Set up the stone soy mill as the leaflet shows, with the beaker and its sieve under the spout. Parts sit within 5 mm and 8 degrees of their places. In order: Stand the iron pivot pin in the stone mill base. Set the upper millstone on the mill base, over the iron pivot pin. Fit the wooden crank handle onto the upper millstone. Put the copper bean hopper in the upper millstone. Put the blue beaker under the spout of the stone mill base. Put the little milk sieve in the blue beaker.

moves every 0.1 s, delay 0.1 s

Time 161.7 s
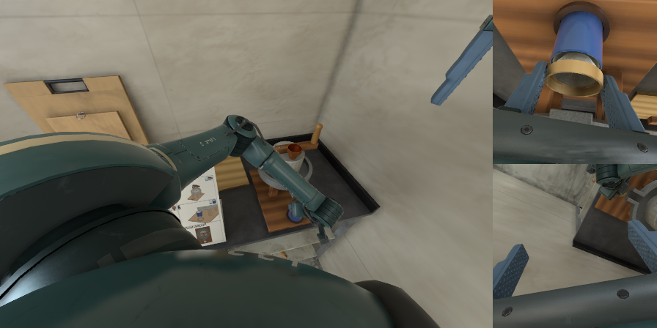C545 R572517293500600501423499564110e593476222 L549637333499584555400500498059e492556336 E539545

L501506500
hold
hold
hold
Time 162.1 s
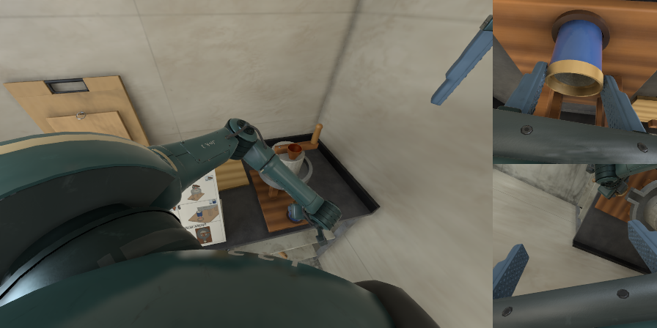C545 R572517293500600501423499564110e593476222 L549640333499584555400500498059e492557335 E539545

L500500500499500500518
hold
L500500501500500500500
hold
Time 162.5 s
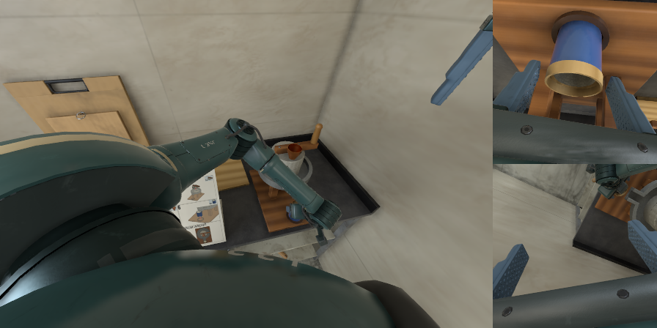C545 R572517293500600501423499564110e593476222 L549640333499584554400500498077e492557335 E539545

L500500500
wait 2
L500495496
L500489492
L503482488
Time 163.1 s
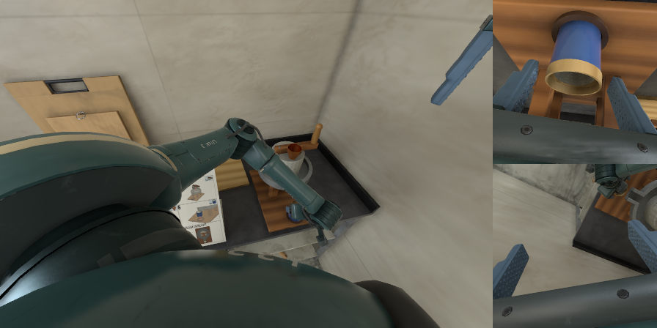C545 R572517293500600501423500564110e593476222 L549638332499584554400500498077e492557335 E539545

L508477483500500500506
L519475477
L531473473500500500511
L537474471
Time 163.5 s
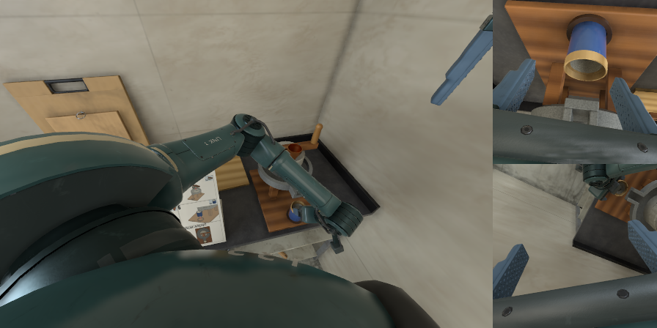C545 R572517293500600501423500564110e593476222 L555628323499584554400500498087e497553334 E539545

L538475471
L533478474
L526482479
L518488486
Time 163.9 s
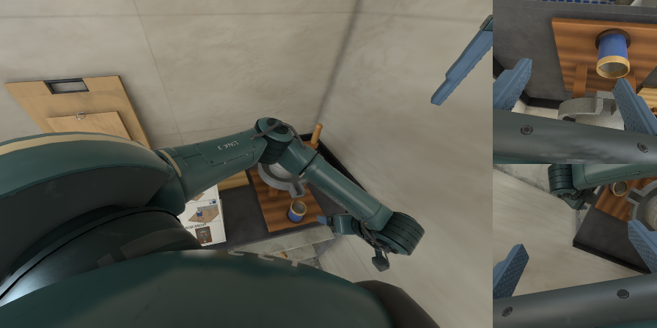C545 R572517293500600501423500564110e593476222 L570618312499584554400500498090e511550324 E539545

L512492492
L506496496
L502498498
hold
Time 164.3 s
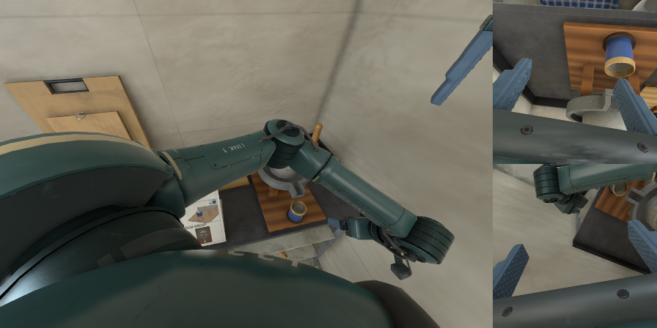C545 R572517293500600501423500564110e593476222 L575615308499584554400500498090e516549319 E539545

L501500500
hold
hold
hold
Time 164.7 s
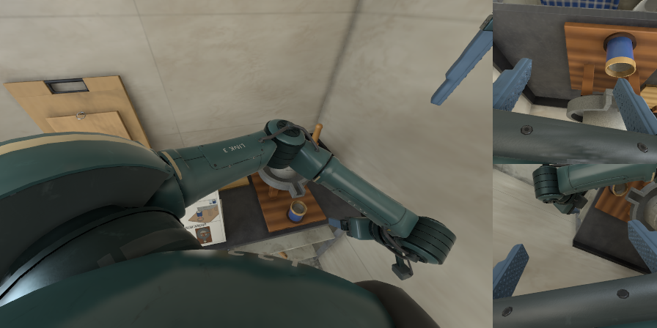C545 R572517293500600501423499564110e593476222 L575615308499584554400500498090e516549319 E539545

hold
hold
hold
hold
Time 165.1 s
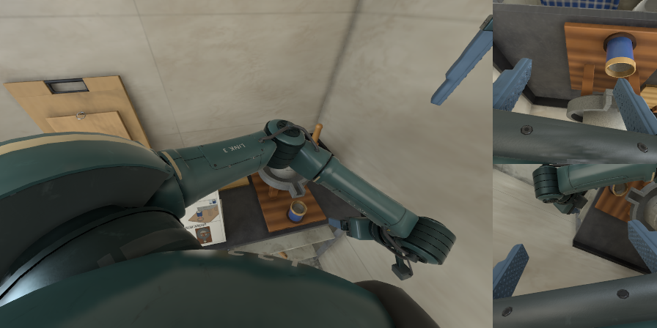C545 R572517293500600501423499564110e593476222 L575615308499584554400500498090e516549319 E539545

hold
hold
hold
hold
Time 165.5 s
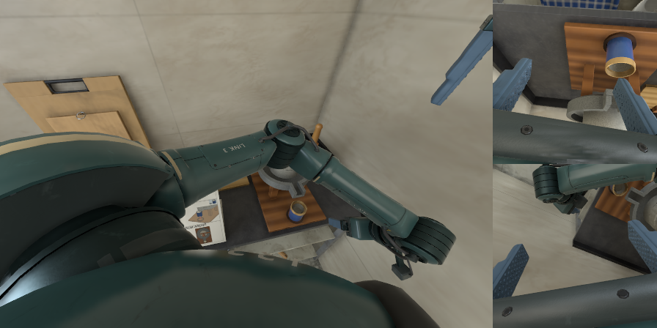C545 R572517293500600501423499564110e593476222 L575615308499584554400500498090e516549319 E539545

done
